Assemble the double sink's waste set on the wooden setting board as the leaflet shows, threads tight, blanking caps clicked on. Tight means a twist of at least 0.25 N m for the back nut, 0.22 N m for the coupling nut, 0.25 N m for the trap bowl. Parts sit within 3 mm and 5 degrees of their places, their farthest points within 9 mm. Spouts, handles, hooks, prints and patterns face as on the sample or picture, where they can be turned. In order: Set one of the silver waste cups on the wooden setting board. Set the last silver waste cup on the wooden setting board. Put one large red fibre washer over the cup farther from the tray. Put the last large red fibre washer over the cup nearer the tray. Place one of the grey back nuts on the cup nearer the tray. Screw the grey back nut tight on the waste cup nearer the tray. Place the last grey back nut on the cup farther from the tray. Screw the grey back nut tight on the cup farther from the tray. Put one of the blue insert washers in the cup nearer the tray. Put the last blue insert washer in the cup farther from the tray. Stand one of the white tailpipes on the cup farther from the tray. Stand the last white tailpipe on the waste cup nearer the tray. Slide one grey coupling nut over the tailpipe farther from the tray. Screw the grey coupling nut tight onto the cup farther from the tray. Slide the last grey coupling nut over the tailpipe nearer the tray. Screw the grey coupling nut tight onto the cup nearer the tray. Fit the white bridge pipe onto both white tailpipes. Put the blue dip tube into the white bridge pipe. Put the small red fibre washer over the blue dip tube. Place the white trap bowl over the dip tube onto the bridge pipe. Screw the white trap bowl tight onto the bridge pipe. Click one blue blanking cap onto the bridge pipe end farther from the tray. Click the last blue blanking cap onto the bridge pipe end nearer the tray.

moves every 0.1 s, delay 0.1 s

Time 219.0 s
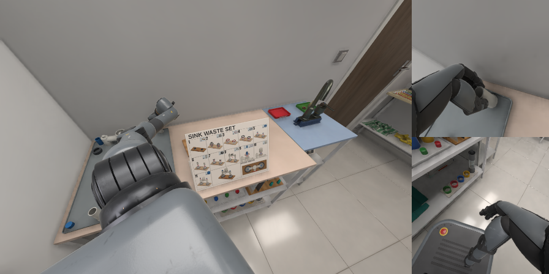C546 R540745239448585508578543546096t517487622i529606623m506607625r482607621e535623172 L419655432500600500594500465023t517472623i525432624m506433624r487459564e439588333 E554546

R500500499 L500455499
L503448498m500512495r500500497
L513448496499506500500
L524452493499512500500
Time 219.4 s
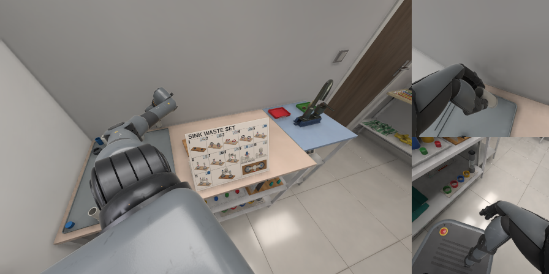C546 R540745239448585508578543546096t517487622i529606623m506607625r482607621e536623172 L420636432500600501593500464023t516473623i525433625m506433625r487459560e430580331 E554546

L535459490500516500500t503476492r500499498
L543467488500518500500e486492491
L547474486500518500500e490493494
L550478486500518500500r500499499
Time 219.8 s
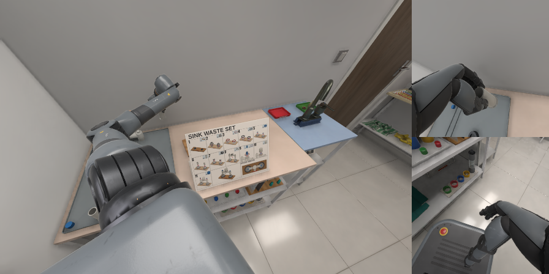C546 R540745239448585508578543546096t517487622i529606623m506607625r482607621e536623173 L436619427500600501582501442023t516473623i525433625m506433624r487458558e424577327 E554546

L552482486499519500500
L553484486499519500500
L552485486499519499500
L552484486500519499500e502495505
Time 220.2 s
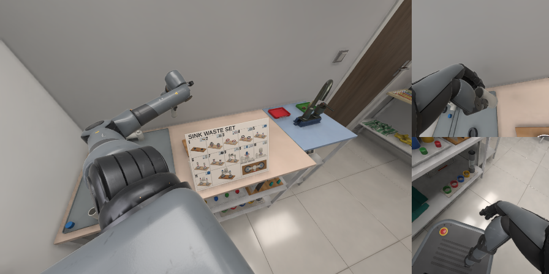C546 R540746239448585508578543546096t517487622i529606623m506607625r482607621e536623172 L458612421499600500563501422023t516473623i525433625m506433624r486458557e423577327 E554546

L552484486500518500500e504492508
L552484485500518500500e507493510
L552483486500519499500e509493511
L552484486499519499500
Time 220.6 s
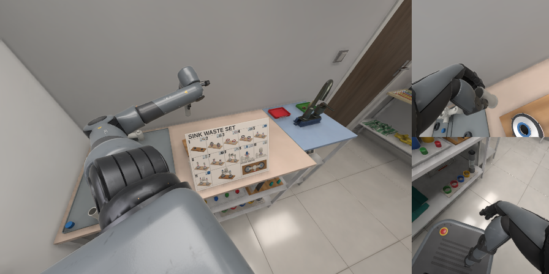C546 R540745239448585508578543546096t517487622i529606623m506607625r482607621e535623172 L481605415499600500539501408023t516473623i525433625m506433624r486458557e426573331 E554546

L551484486499518500500
L551484486500518500500
L551484485500518499500
L551484483500519499500e515487514
